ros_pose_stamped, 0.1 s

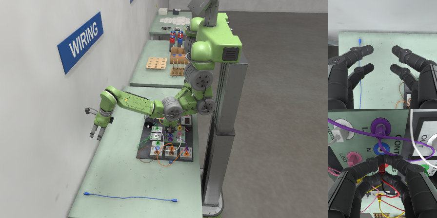R 213 -20 873, -2 -31 -95, 100 0 -2, 0, tips 18 -2 146, 18 6 147, -18 7 146, -18 -9 147. L 570 335 1135, 41 0 -91, 0 -100 0, 30, tips 18 23 147, 18 -23 147, -18 -23 147, -18 23 146. Base. Camera 162 1172 1925, 7 -80 -59, -100 -8 0
right_pose: {position: {x: 0.2135, y: -0.0199, z: 0.8727}, orientation: {x: 0.698, y: 0.698, z: -0.118, w: 0.105}}
right_gripper: {position: 0.0000}
right_thumb: {thumb_x: 0.0184, thumb_y: -0.0021, thumb_z: 0.1457}
right_index: {index_x: 0.0184, index_y: 0.0062, index_z: 0.1473}
right_middle: {middle_x: -0.0184, middle_y: 0.0066, middle_z: 0.1465}
right_ring: {ring_x: -0.0184, ring_y: -0.0087, ring_z: 0.1469}
left_pose: {position: {x: 0.5696, y: 0.3353, z: 1.1353}, orientation: {x: -0.978, y: 0.002, z: -0.208, w: 0.001}}
left_gripper: {position: 0.0296}
left_thumb: {thumb_x: 0.0184, thumb_y: 0.0228, thumb_z: 0.1469}
left_index: {index_x: 0.0184, index_y: -0.0228, index_z: 0.1466}
left_middle: {middle_x: -0.0184, middle_y: -0.0228, middle_z: 0.1466}
left_ring: {ring_x: -0.0184, ring_y: 0.0229, ring_z: 0.1463}
base: {forward: 0.0000, left: 0.0000, turn_left: 0.000}

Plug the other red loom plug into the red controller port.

right_pose: {position: {x: 0.2134, y: -0.0195, z: 0.8654}, orientation: {x: 0.698, y: 0.698, z: -0.118, w: 0.105}}
right_thumb: {thumb_x: 0.0184, thumb_y: 0.0355, thumb_z: 0.1140}
right_index: {index_x: 0.0184, index_y: -0.0460, index_z: 0.0936}
right_middle: {middle_x: -0.0184, middle_y: -0.0457, middle_z: 0.0948}
right_ring: {ring_x: -0.0184, ring_y: 0.0446, ring_z: 0.0952}
left_pose: {position: {x: 0.5700, y: 0.3353, z: 1.1348}, orientation: {x: -0.978, y: 0.002, z: -0.208, w: 0.001}}
left_gripper: {position: 0.0298}
left_index: {index_x: 0.0184, index_y: -0.0229, index_z: 0.1465}
left_middle: {middle_x: -0.0184, middle_y: -0.0229, middle_z: 0.1465}
left_ring: {ring_x: -0.0184, ring_y: 0.0230, ring_z: 0.1462}
base: {forward: -0.0001, left: 0.0000, turn_left: 0.000}
